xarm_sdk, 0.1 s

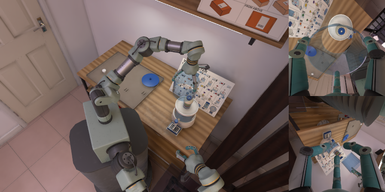R 355 -251 298, -1 77 -64, -1 64 77, 40, tips 0 -28 147, 24 14 147, -24 14 147. L 544 108 412, -1 0 -100, 7 -100 0, 142, tips 0 81 147, 70 -40 147, -70 -39 147. Base. Camera 57 -494 1268, 20 55 -81, 94 -35 -2
right.set_servo_cartesian([354.6, -250.7, 298.0, 130.1, -0.1, -179.3])
right.set_gripper_position(240)
right.move_thumb(0.0, -28.3, 146.6)
right.move_index(24.4, 13.7, 146.8)
right.move_middle(-24.1, 14.1, 146.8)
left.set_servo_cartesian([543.7, 108.3, 412.2, -179.7, 0.4, 4.0])
left.set_gripper_position(850)
left.move_thumb(0.0, 81.4, 146.6)
left.move_index(69.8, -40.2, 146.7)
left.move_middle(-70.0, -39.2, 146.6)
base.move(0.0, 0.0, 0.0)

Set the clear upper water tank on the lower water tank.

right.set_servo_cartesian([354.9, -250.9, 298.0, 130.1, -0.1, -179.3])
right.set_gripper_position(241)
right.move_thumb(0.0, -29.0, 147.4)
right.move_index(24.4, 13.6, 146.8)
right.move_middle(-24.7, 13.7, 146.9)
left.set_servo_cartesian([566.6, 73.6, 386.2, -179.8, 0.0, 4.0])
left.set_gripper_position(778)
left.move_thumb(-2.0, 63.3, 151.6)
left.move_index(49.2, -28.4, 152.7)
left.move_middle(-47.9, -24.0, 152.6)
